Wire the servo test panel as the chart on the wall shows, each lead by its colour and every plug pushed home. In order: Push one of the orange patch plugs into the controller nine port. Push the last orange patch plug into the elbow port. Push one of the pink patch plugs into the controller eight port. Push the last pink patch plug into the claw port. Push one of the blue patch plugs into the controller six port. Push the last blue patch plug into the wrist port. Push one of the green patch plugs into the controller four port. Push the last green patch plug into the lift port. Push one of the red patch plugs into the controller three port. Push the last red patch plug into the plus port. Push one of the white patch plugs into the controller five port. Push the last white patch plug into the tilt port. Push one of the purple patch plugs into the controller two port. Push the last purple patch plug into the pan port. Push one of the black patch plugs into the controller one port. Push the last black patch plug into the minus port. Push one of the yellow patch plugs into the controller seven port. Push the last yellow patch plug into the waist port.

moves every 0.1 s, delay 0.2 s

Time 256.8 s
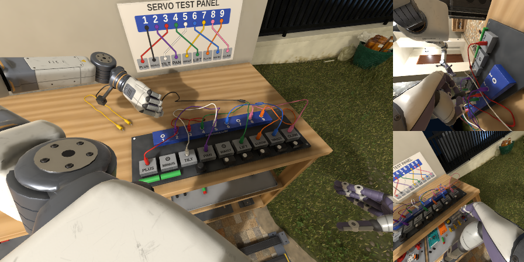C551 R587605281423553535549515586096t515488623i521606624m504606625r487607622l472604602e616586160 L469599350579557524466509594000t519465606i518443608m506455563r489457556l478458551e382542302 E540550

L498530493507506493500t501493497i502508496m500500499
L499527497503503497500t500495497i500507496
L500522499t501494497
L500514500
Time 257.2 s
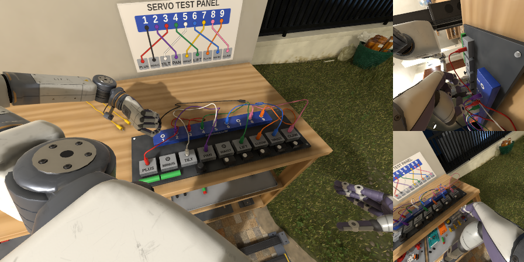C551 R587605281423553535549515586096t515488623i521606624m504606625r487607622l472604602e616586160 L469610346587544522475501597001t518465607i521443608m506455562r489457556l478458551e383544304 E540550

L500508500i500506497
Lm500500501
hold
L500500500
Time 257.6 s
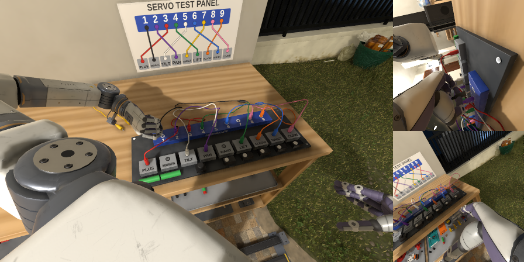C551 R587605281423553535549515586096t515488623i521606624m504606625r487607622l472604602e616586160 L469614346587544522475501597002t518466607i518443608m506455562r489457556l478458551e384545306 E540550

hold
hold
L500502499502500499500
L500503499503500499500
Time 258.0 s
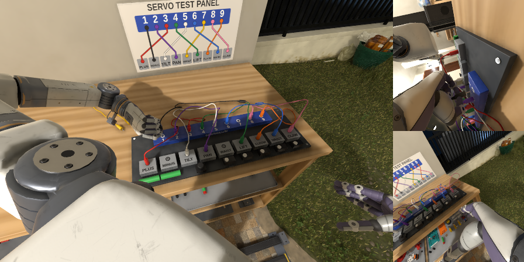C551 R587605281423553535549515586096t515488623i521606624m504606625r487607622l472604602e616586160 L469614346587544522475501597002t518466607i518443608m506455563r489457556l478458551e384545306 E540550

L500504499503500499500
L500505500
L500506500
L500506500
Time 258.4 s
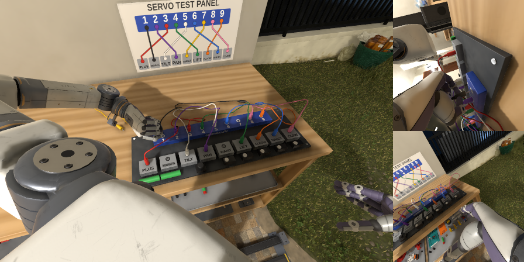C551 R587605281423553535549515586096t515488623i521606624m504606625r487607622l472604602e616586160 L469616346588542523475498597002t518466607i518443608m506455563r489457556l478458551e384545306 E540550

L500504500
Lt501492496i501507496
Lt502490495i502509495
Lt502489494i502510494
